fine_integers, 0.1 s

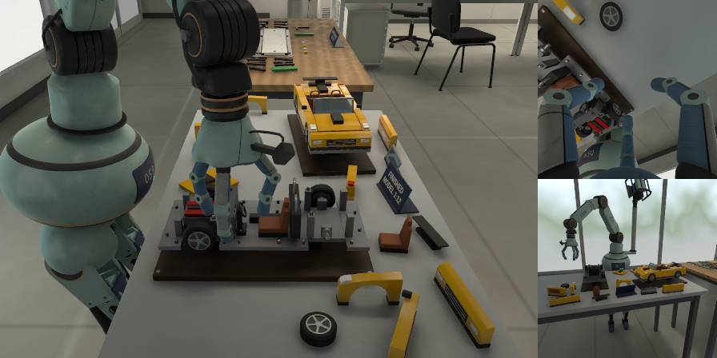R 328 -406 187, 3 -6 -100, -90 -43 0, 75, tips 0 -45 147, 39 23 147, -39 23 147. Base. Camera 390 -942 550, -2 87 -49, 100 2 0
32840,-40585,18722,26255,-16615,815,7493,0,-4541,14682,3937,2297,14682,-3908,2312,14705,0,0,0

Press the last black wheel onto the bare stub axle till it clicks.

34306,-41243,17429,28068,-11188,572,7508,0,-4549,14679,3942,2312,14688,-3943,2322,14709,-10,0,0
